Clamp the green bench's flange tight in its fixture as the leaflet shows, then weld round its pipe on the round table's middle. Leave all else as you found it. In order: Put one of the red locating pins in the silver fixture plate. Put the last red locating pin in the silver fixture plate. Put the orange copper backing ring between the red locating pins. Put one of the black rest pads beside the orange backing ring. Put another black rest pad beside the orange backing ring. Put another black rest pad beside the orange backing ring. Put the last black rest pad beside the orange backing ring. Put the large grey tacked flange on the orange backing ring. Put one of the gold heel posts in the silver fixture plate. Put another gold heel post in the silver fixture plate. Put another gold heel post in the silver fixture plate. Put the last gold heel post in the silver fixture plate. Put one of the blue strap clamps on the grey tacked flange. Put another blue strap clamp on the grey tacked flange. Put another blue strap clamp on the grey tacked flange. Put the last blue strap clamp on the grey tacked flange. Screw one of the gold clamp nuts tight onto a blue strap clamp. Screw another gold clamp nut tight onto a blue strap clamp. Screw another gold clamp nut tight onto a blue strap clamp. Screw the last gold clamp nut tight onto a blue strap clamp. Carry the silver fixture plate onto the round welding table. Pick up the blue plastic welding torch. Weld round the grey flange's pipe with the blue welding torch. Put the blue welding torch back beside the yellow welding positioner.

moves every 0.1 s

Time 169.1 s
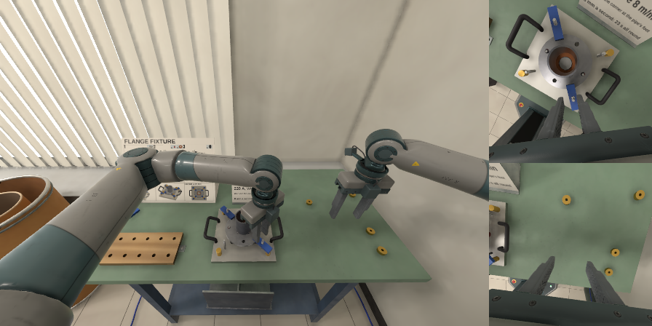C536 R583617336500600500600500500070e651560286 L510626324500600500577500563029e427566337 E500535

L438474515500520500500
L431487517500519500500
L428495518500518500500
L427499518500518501503
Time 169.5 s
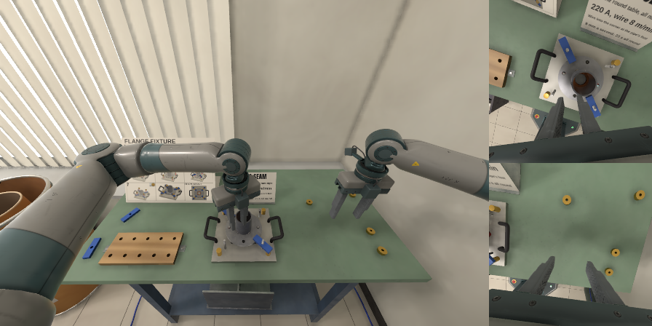C536 R583617336500600500600500500070e651560286 L490620330500600500589500545029e406562333 E500535

L427499518500518501500
L427499518500518501500
L427499518500517500500e435497464
L427500518500517500500
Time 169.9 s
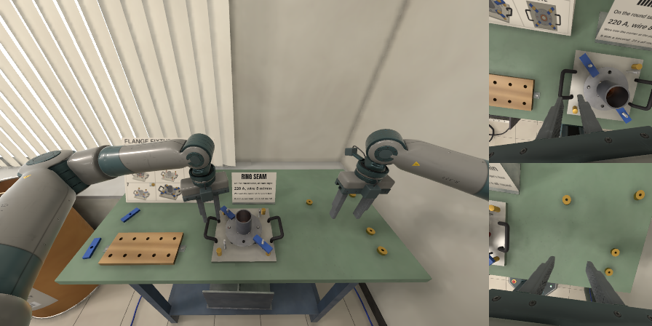C536 R583617336500600500600500500070e651560286 L468620336500600500596500527032e384562323 E500535

L427500517500517501500
L427500517500518501503
L427499518500518501500
L427499518500518501500
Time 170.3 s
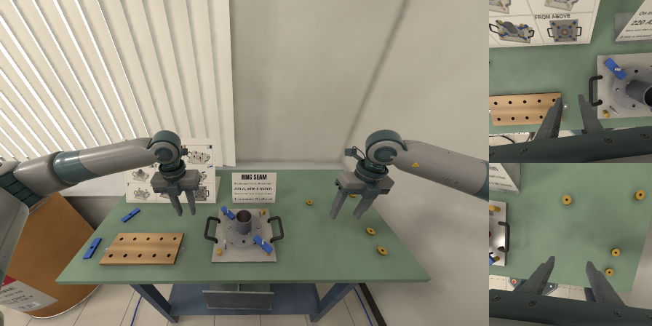C536 R583617336500600500600500500070e651560286 L445620342500600500600500508035e367562310 E500535

L427499518501517500500
L427499518501517500500
L427499518501517500500
L427499518500518501503e473495465
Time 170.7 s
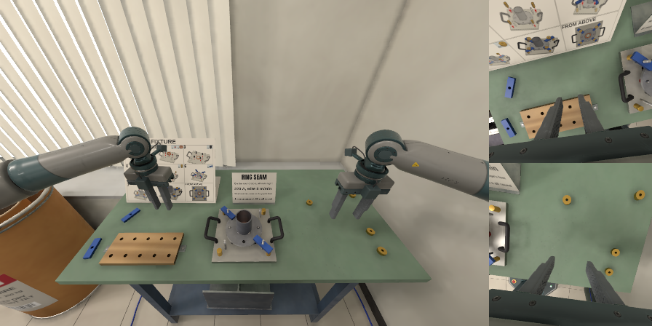C536 R583617336500600500600500500070e651560286 L422620348501600500599499489035e354562296 E500535

L427499518500518501500
L428499518501518501500
L428500518501518501500
L429504518501518501500
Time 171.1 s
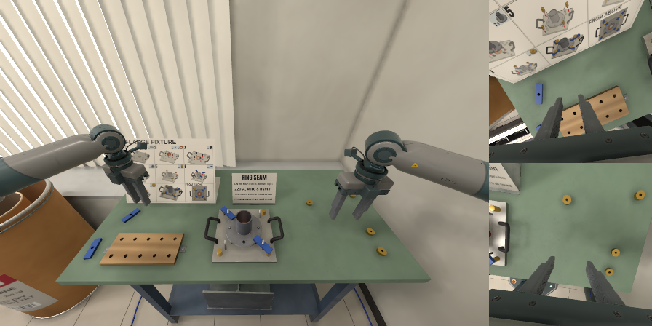C536 R583618336500600500600500500070e652561286 L399621354501600500595499469038e347561286 E500535

L432514517501518501500
L439526515501516501500
L453541512501512501500
L469549508
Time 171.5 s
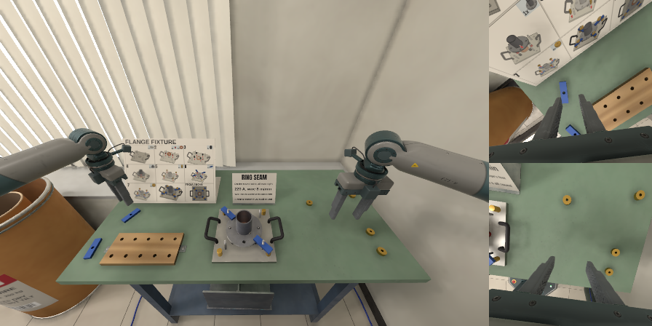C536 R583617336500600500600500500070e652561286 L379628359501600500588499453038e345563281 E500535

L484547503
L494537501e502510503
L498521499
L500509499
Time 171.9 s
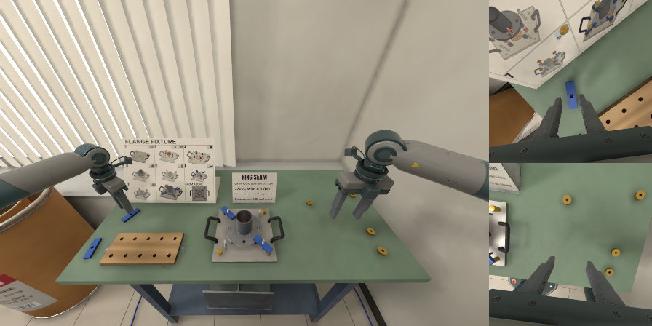C536 R583617336500600500600500500070e652560286 L375640360500600500587500450038e345566280 E500535

hold
hold
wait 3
L501499499
L502499500
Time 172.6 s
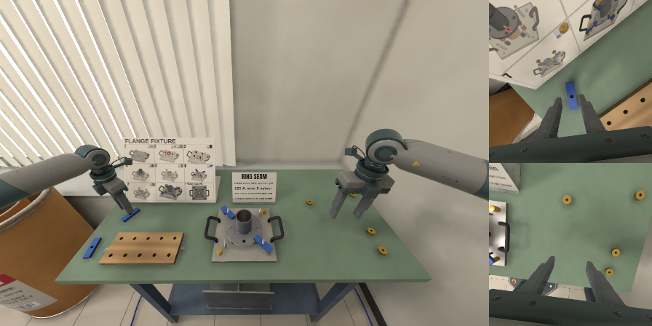C536 R583616336500600500600500500070e652560286 L375641360500600501587500451038e345566280 E500535

hold
hold
L501499499
hold
hold
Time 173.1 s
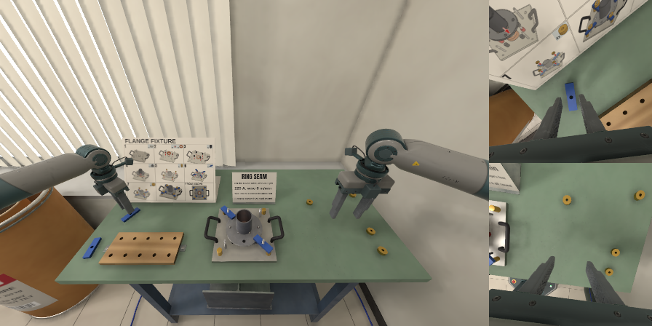C536 R583616336500600500600500500070e652560286 L375641360500600500587500451038e345566281 E500535

L500500499500500500496
L500508498
L501517498
L501524498500500500497
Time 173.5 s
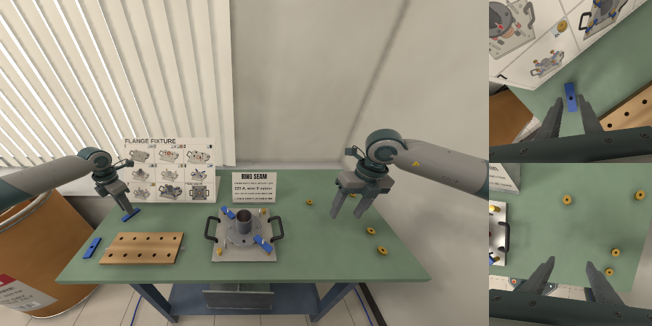C536 R583616336500600500600500500070e651560286 L375644360500600500587500451031e345567281 E500535

L501523499
L501516499
hold
L501502499
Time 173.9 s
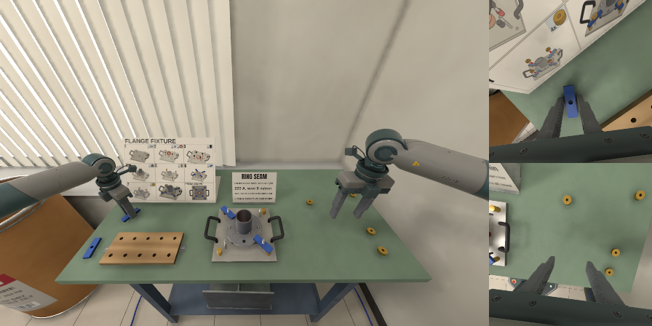C536 R583616336500600500600500500070e652560286 L375649360500600500587500451031e345569281 E500535

L501500499500499500496
hold
L500499499500500500473
hold
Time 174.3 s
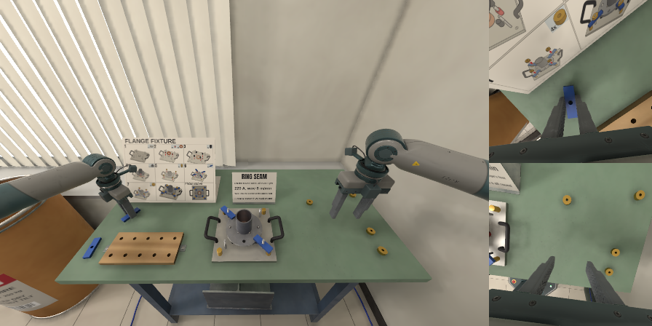C536 R583616336500600500600500500070e652560286 L375649360500600500587500451022e345569281 E500535

hold
L500499499500500500500
hold
L501498499
L501497499
L501490499
L501482499
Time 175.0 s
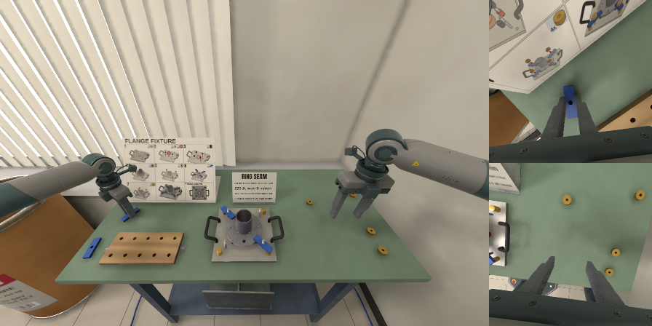C536 R583616336500600500600500500070e652560286 L375648360500600500587500451022e345569281 E500535

L501469499500501500500
L504457498500502500500
L514448494500503500500
L527445489500504500500
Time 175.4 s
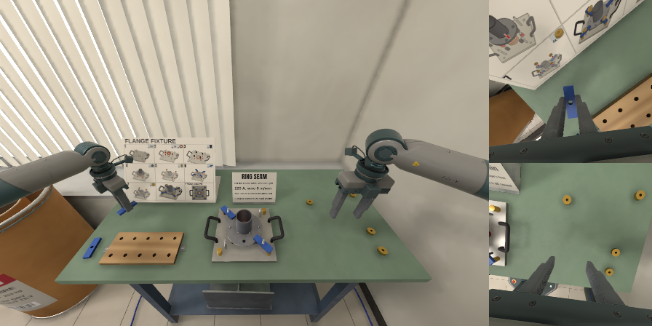C536 R583616336500600500600500500070e652560286 L378635359500600501586500449022e345565280 E500535

L544454483500505500500e503484508
L557468479499506500500
L566483476499505500500
L571493475499505500500
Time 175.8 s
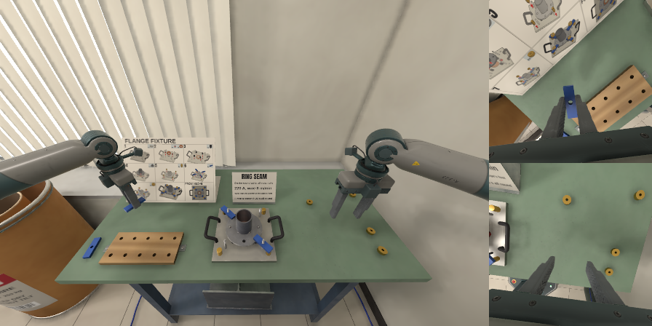C536 R583616336500600500600500500070e651560286 L395625354499600501583501444022e346561283 E500535

L572497474499504499500
L572499474499505499500
L572499474499505499500e523503533
L572499474500505499500e527504536
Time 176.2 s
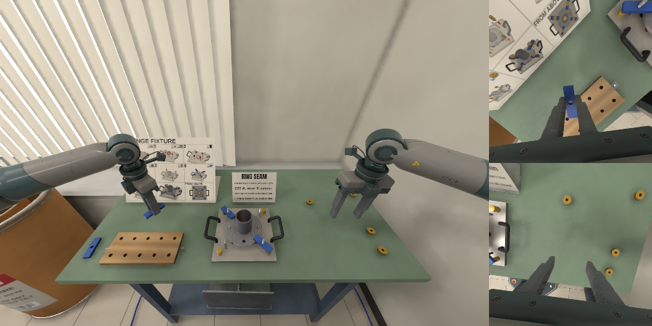C536 R583616336500600500600500500070e651560286 L418625346500600500580500440022e351563291 E500535

L572499474500504500500e530502539
L572500473500504499500
L572499473500504499500
L572499474499504499500
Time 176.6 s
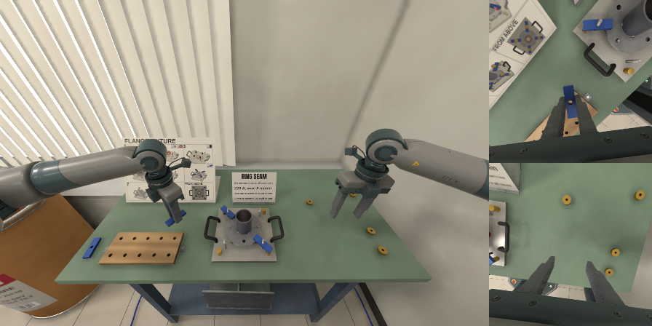C536 R583616336500600500600500500070e651560286 L440625338500600501577501437022e361563304 E500535

L571499474499504500500
L571499474499505500500
L571499474500505499500
L570499474500505499500
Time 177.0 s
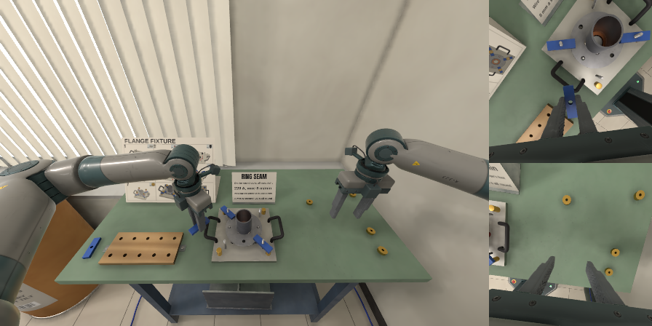C536 R583616336500600500600500500070e651560286 L463625330499600500574500433022e377565318 E500535

L565503476500504499500e561504535
L556509478500503499500
L539515484
L523519490500501499500
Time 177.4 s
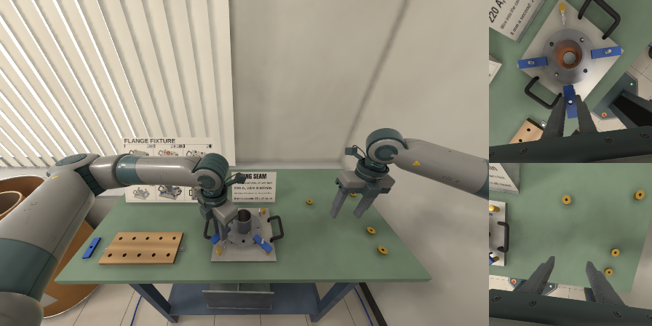C536 R583616336500600500600500500070e651560286 L480628324500600500572500430022e395567328 E500535

L509515495
hold
hold
hold
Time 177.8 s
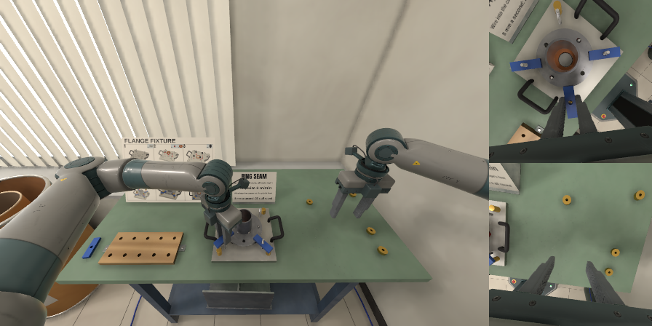C536 R583616336500600500600500500070e651560286 L482631323500600500572500430022e397570329 E500535

L500499499
hold
L499500499
L499502499500501500500
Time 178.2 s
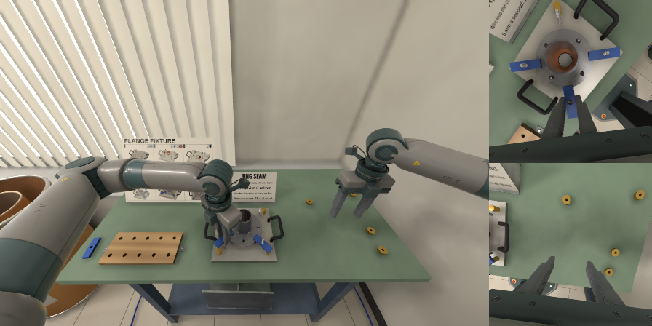C536 R583616336500600500600500500070e651560286 L482631324500600500572500430022e397570329 E500535

L499505499
L500506499
L500506499
L500506499
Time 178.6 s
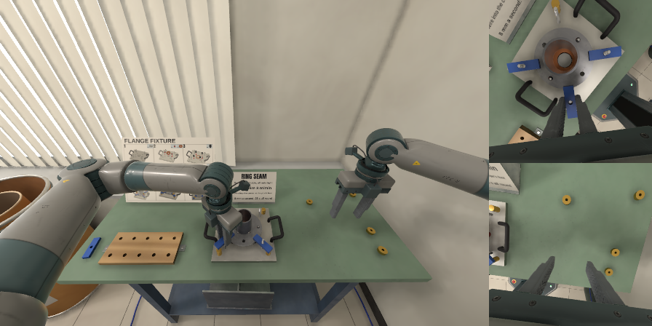C536 R583616336500600500600500500070e651560286 L482634324500600500571500430022e398571329 E500535

L499506499
L499507499
L499507499
L499507499
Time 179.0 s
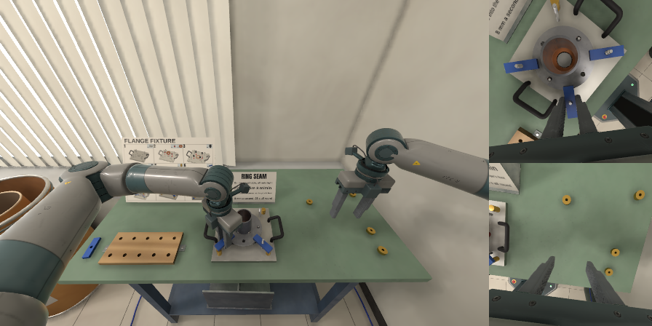C536 R583616336500600500600500500070e651560286 L482636324500600500571500430022e398573328 E500535

L499506499
L499506499
L499506499
L499507499
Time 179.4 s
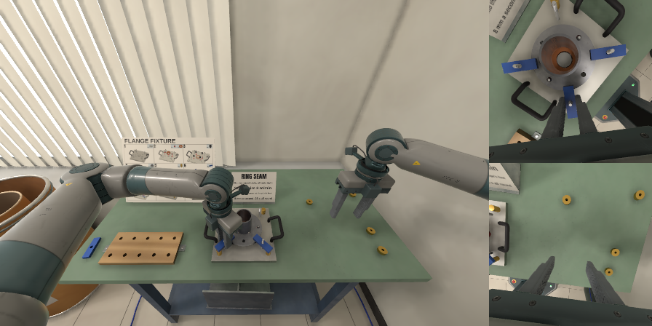C536 R583616336500600500600500500070e651560286 L482637324500600500571500430022e397574328 E500535

L499509499
L499499499
hold
hold
